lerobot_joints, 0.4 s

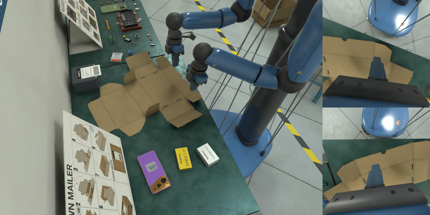R joints -2 -11 109 6 -99 -9, 361 -179 78, -3 11 -99, -21 97 11, 0. L joints -39 -8 106 4 -93 52, 324 -5 76, 3 -11 -99, -21 97 -12, 0. Torso joints 790. Base. Camera 627 662 870, -13 -59 -80, -97 24 -2
{"right_j1.pos": -2.4, "right_j2.pos": -10.9, "right_j3.pos": 109.1, "right_j4.pos": 6.4, "right_j5.pos": -99.4, "right_j6.pos": -9.0, "right_grip.pos": 0, "left_j1.pos": -39.2, "left_j2.pos": -7.7, "left_j3.pos": 105.7, "left_j4.pos": 4.1, "left_j5.pos": -92.7, "left_j6.pos": 51.7, "left_grip.pos": 0, "t1.pos": 790.4, "forward.pos": 0.0, "left.pos": 0.0, "turn_left.pos": 0.0}

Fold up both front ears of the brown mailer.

{"right_j1.pos": -3.5, "right_j2.pos": -11.1, "right_j3.pos": 111.3, "right_j4.pos": 3.7, "right_j5.pos": -100.9, "right_j6.pos": -8.1, "right_grip.pos": 0, "left_j1.pos": -39.8, "left_j2.pos": -6.9, "left_j3.pos": 107.1, "left_j4.pos": 2.4, "left_j5.pos": -97.0, "left_j6.pos": 52.8, "left_grip.pos": 0, "t1.pos": 790.4, "forward.pos": -0.2, "left.pos": 0.0, "turn_left.pos": 0.0}
